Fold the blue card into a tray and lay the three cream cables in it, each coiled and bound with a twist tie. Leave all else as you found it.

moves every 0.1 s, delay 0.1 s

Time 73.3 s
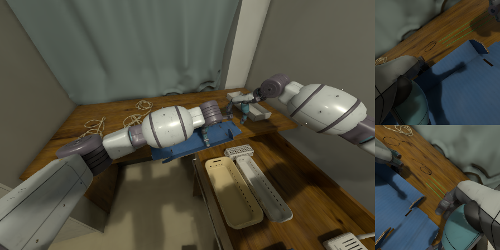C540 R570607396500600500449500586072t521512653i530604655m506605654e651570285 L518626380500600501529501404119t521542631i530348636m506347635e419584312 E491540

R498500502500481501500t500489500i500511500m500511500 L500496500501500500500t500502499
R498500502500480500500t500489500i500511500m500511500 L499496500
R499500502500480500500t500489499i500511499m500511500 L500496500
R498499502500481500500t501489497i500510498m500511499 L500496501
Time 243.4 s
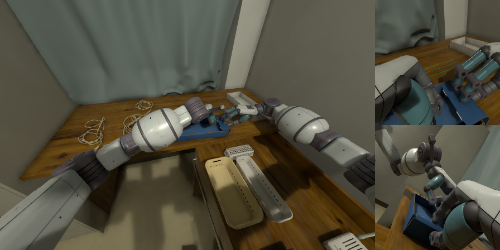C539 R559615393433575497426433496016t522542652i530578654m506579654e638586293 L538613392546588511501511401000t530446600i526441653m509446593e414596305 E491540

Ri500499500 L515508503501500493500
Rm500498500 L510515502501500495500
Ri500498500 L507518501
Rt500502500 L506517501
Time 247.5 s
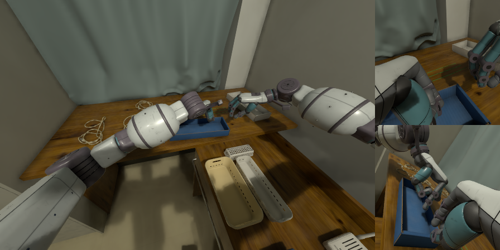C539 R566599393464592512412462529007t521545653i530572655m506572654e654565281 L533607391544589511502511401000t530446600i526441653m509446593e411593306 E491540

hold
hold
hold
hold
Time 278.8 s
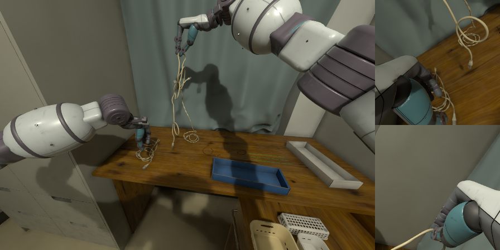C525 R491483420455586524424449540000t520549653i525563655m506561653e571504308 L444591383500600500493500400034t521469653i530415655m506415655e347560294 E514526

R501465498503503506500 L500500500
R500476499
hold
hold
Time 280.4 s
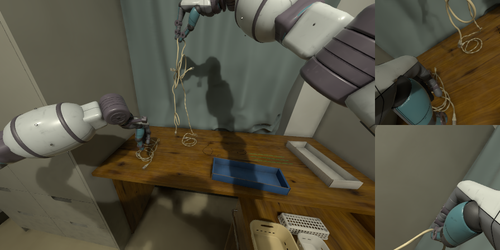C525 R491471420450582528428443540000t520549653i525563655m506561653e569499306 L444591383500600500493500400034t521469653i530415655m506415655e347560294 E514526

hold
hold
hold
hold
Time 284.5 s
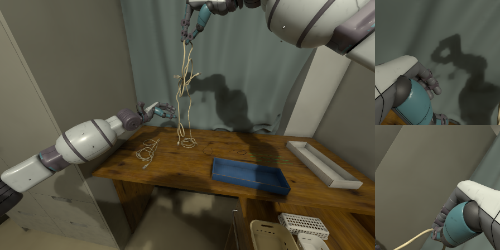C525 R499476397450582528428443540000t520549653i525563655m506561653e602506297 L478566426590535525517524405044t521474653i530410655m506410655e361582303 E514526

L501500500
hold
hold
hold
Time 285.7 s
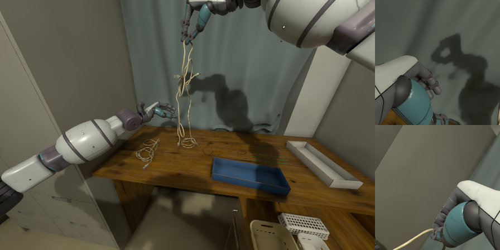C525 R499476397450582528428443540000t520549653i525563655m506561653e602506297 L478566426591535525517524404044t521474653i530410655m506410655e361582303 E514526

L504489488491512496500i500506500e494479502
L505490486490513496500t500495500i500505500m500505500e500493503
L507490485490513496500t500495499i500504499m500502499e505501505
L509492486491512496500t500501500i500501500m500501500e506504505
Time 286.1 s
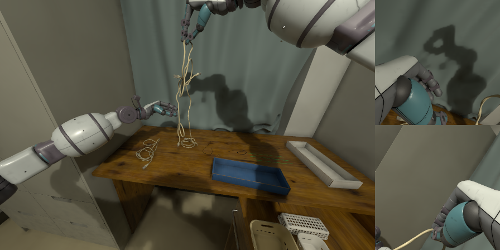C525 R499476397450582528428443540000t520549653i525563655m506561653e602506297 L481562419595531504501510401032t521468653i530416655m506415655e359575304 E514526

L511494487493510497500t500499500i500502500m500501500
L512497487495508498500t501490498i500508498m500504499
L514500487497505498500t500501500i499500500m499500500
L516502488t500502500i500498500m500500501
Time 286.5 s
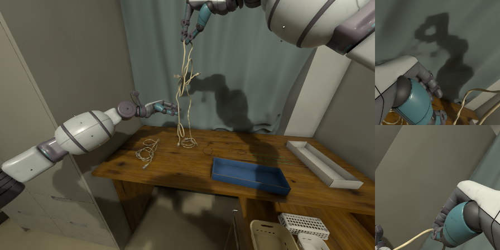C525 R499476397450582528428443540000t520549653i525563655m506561653e602506297 L485559413596527489488501401022t522463652i530421654m506418654e361577306 E514526

L517504488m500499501
L517505489t500502501
L513504492
L506502496
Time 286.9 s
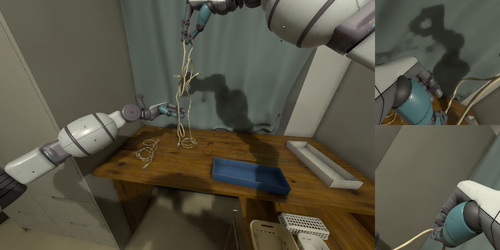C525 R499476397450582528428443540000t520549653i525563655m506561653e602506297 L492561408596526488487500401030t521467653i530417654m506417655e362578306 E514526

hold
hold
hold
hold
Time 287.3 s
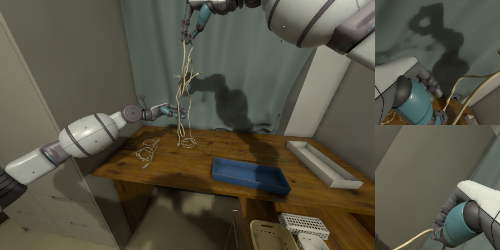C525 R499476397450582528428443540000t520549653i525563655m506561653e602506297 L493561408596526488488501401030t521467653i530417654m506417655e362578306 E514526

L506501498
L512503496
L515504495
L514504496e503496504
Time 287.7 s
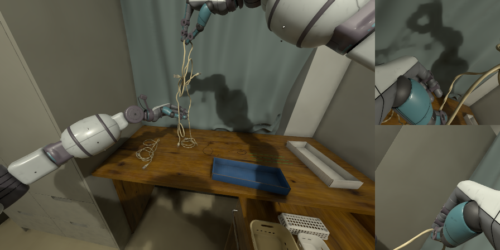C525 R499476397450582528428443540000t520549653i525563655m506561653e602506297 L496562407596526488487501401030t521467653i530417654m506417655e363578307 E514526

L509502497e502497503
hold
hold
L500500500t500497500m500502500
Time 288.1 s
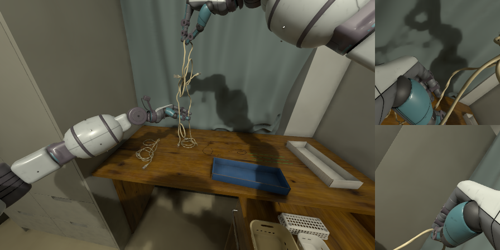C525 R499476397450582528428443540000t520549653i525563655m506561653e602506297 L499563406596526488488501401030t521467653i530417654m506417655e364577308 E514526

Lt500494500i500504501m500506500
Li500504500
Lt500495500i500505500m500506500
Lt500495500i500506500m500506500
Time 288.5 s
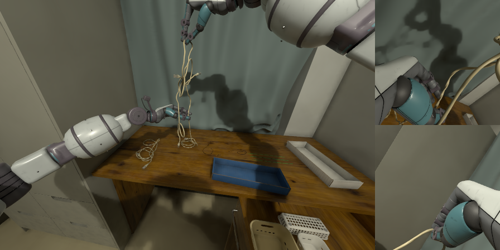C525 R499476397450582528428443540000t520549653i525563655m506561653e602506297 L499563406596526488488501401020t522462653i530420655m506422655e364577308 E514526

Li500505500m500506500
Lt500495500i500505500m500506500
Lt500495500i500506500m500506500
Lt500495500i500505500m500506500
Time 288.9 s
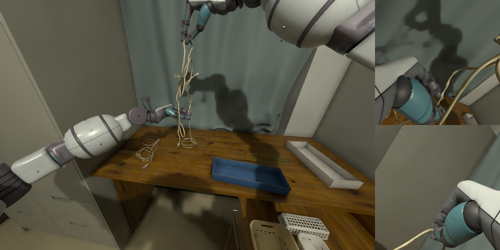C525 R499476397450582528428443540000t520549653i525563655m506561653e602506297 L499563406596526488487501401008t522457653i530426655m506429655e364577308 E514526

Lt500495500i500506500m500506500
Lt500494499i500507499m500506499
Lt500493499i500507499m500507499
Lt500497499i500508499
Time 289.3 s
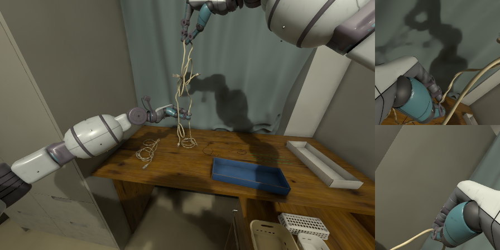C525 R499476397450582528428443540000t520549653i525563655m506561653e602506297 L499563406596526488487501401002t521454654i530431655m506434656e364577308 E514526

Li500505499m500502499
Lt501487496i499508497m501505497
Lt503477493i499513495m501508496
Lt504471490i499517493m501510495
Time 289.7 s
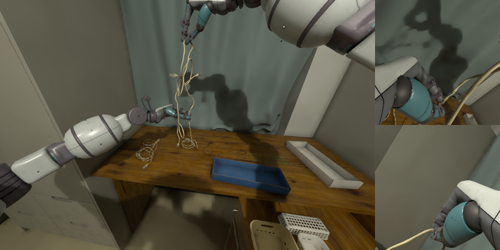C525 R499476397450582528428443540000t520549653i525563655m506561653e602506297 L499563406596526488487501401000t520454654i530435655m506437655e364577308 E514526

Lt504473490
hold
hold
hold
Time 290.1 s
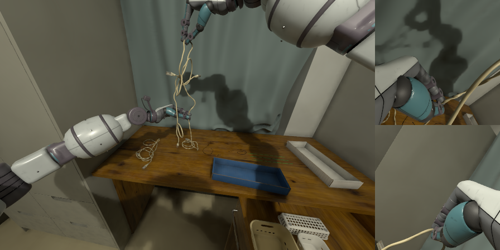C525 R499476397450582528428443540000t520549653i525563655m506561653e602506297 L499563406596526488488501401000t521451653i531437654m506437655e364577308 E514526

hold
hold
hold
hold
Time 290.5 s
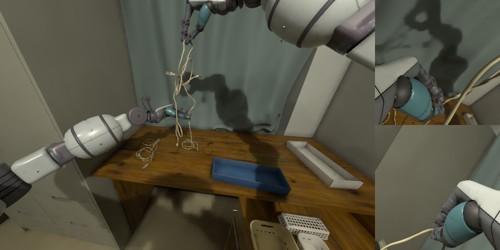C525 R499476397450582528428443540000t520549653i525563655m506561653e602506297 L499563406596526488488501401000t521451653i531438654m506437655e364577308 E514526

hold
hold
hold
hold
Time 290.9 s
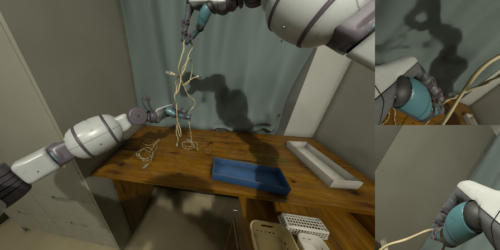C525 R499476397450582528428443540000t520549653i525563655m506561653e602506297 L499563406596526488488501401000t521451653i531438654m506437655e364577308 E514526

hold
hold
R497500493e505497496 L501503508
R493500487e508495493 L502506515
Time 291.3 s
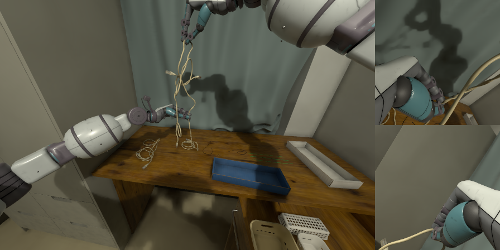C525 R499476397450582528428443540000t520549653i525563655m506561653e602506297 L499563406596526488487501401000t521451653i531438654m506437655e364577308 E514526

R492500483 L504507519
R493501483 L504508519
R492501483 L503507519
R492500484 L502508519
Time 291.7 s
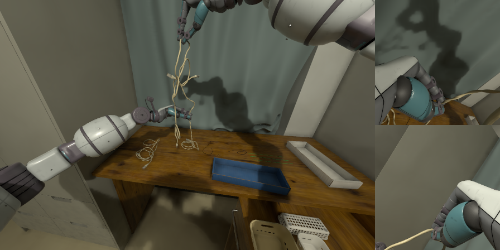C525 R495476390450582528428443540000t520549653i525563655m506561653e605504294 L501566414596526488487500401000t521451653i531438654m506437655e369580312 E514526

R492500484 L503507519
R492500483 L503507519
R492501483e507495493 L504507519
R492500483 L503508519
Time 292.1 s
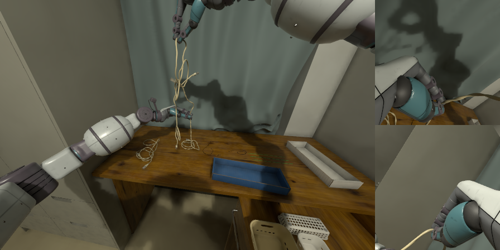C525 R492477383450582528428443540000t520549653i525563655m506561653e608504292 L502569422596526488487500401000t521451653i531438654m506437655e376584315 E514526

R492499483 L503507519
R492500483 L503507519e515501509
R492501483 L503507519
R493501484 L503507518
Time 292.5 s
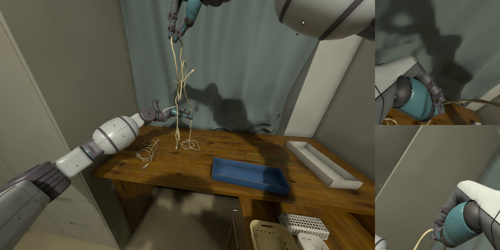C525 R489477377450582529428443540000t520549653i525563655m506562653e611502289 L503572429596526488487500401000t521450653i531438654m506438655e382586319 E514526

R495500490 L502505511
L501502504
hold
R500500500
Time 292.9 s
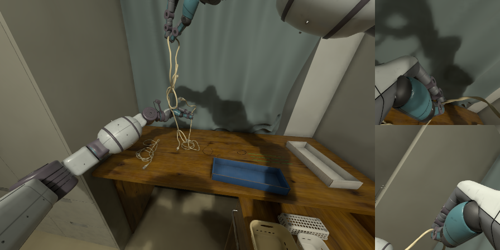C525 R486477373450582528428443540000t520549653i525563655m506561653e612501288 L504574434596526488487501401000t521450653i531438654m506438655e386587321 E514526

hold
hold
hold
R500500501
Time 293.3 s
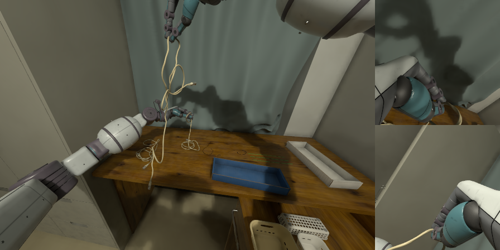C525 R486477373450582528428443540000t520549653i525563655m506561653e612501288 L504574434596526488487501401000t521450653i531438654m506438655e386587321 E514526

hold
hold
hold
hold
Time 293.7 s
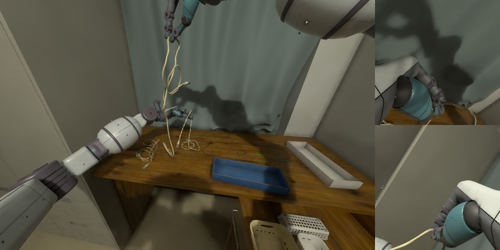C525 R486477373450582528428443540000t520549653i525563655m506561653e612501288 L504574434596526488487501401000t521450653i531438654m506438655e386587321 E514526

hold
hold
hold
hold
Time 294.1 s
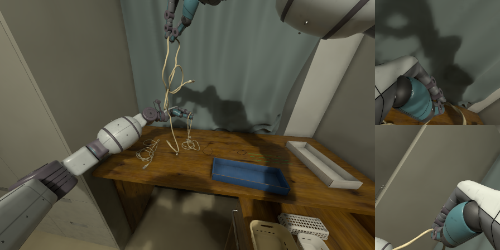C525 R486477373450582528428443540000t520549653i525563655m506561653e612501288 L504574434596526488487501401000t521450653i531438654m506438655e386587321 E514526

hold
hold
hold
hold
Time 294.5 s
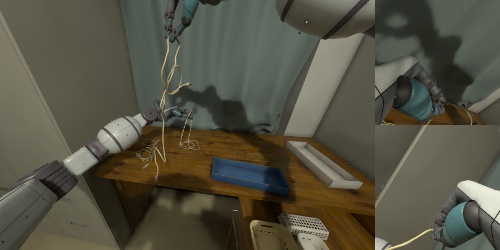C525 R486477373450582528428443540000t520549653i525563655m506561653e612501288 L504574434596526488487501401000t521450653i531438654m506438655e386587321 E514526

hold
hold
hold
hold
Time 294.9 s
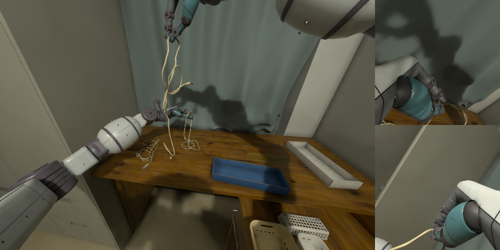C525 R486477373450582528428443540000t520549653i525563655m506561653e612501288 L504574434596526488487501401000t521450653i531438654m506438655e386587321 E514526

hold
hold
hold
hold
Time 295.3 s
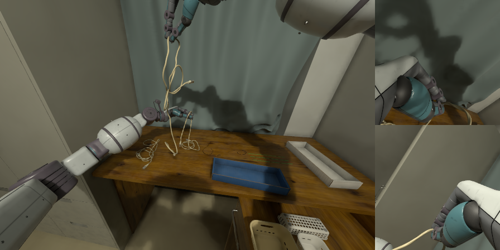C525 R486477373450582528428443540000t520549653i525563655m506561653e612501288 L504574434596526488487501401000t521450653i531438654m506438655e386587321 E514526

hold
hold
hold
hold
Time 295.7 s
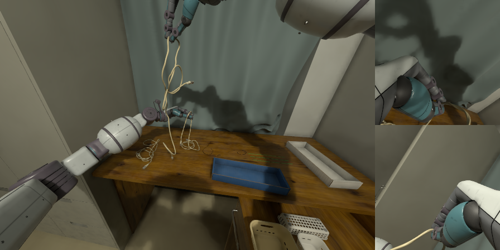C525 R486477373450582528428443540000t520549653i525563655m506561653e612501288 L504574434596526488487501401000t521450653i531438654m506438655e386587321 E514526

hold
R515497498 L497499499
R530495497e517505489 L494499498
R539493496e521506486 L493499497
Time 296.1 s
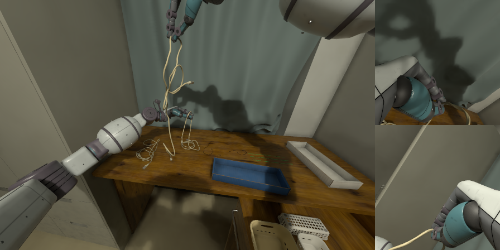C525 R490477373450582528428443540000t520549653i525563655m506561653e613501288 L503574433596526488488501401000t521450653i531438654m506438655e386587321 E514526

R539494495e520508487 L494499496
R537493496e518507488 L493498497
R536495497e517507488 L491500498
R535494497e515506489 L491499498
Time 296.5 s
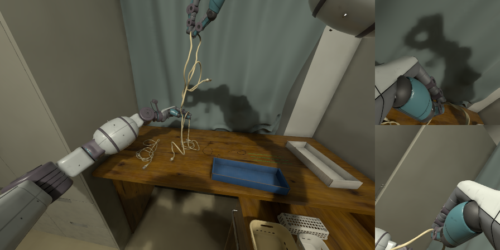C525 R506474371450582529429442540000t520549653i525563655m506561653e621504282 L500573432596526488488501401000t521450653i531438654m506438655e383587320 E514526

R535494496e514506489 L492500496500501501500
R533494496e513505489 L492498494501502502500
R530495496e511504491 L491497492503502503500
R526495497e509505493 L489497490504503505500
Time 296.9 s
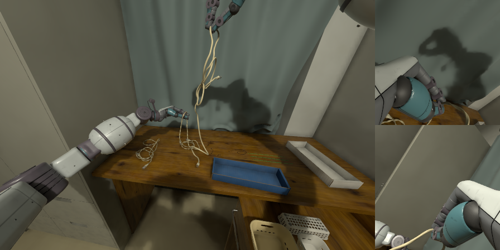C525 R520471369450582528429443540000t520549653i525563655m506561653e627506277 L496573430595528487486501401000t521450653i531438654m506438655e381586318 E514526

R522496498e508504493 L488498488506505506500
R518498499e506502494 L487498486507507508500
R515497499e505501495 L486498483509508510500
R512498499e503500497 L485495480511509512500
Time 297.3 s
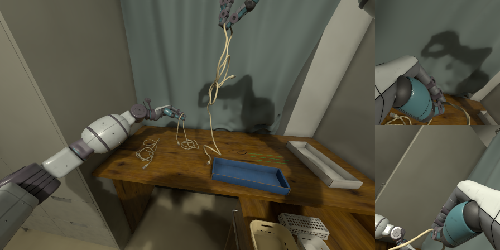C525 R529470368450582528429443540000t520549653i525563655m506561653e631508274 L492573425592537484480507402000t521450653i531438654m506438655e376585316 E514526

R508498498 L484495477512510513500
R505499499 L483496474513511515500
L483496472515512517500
L483496470515513517500
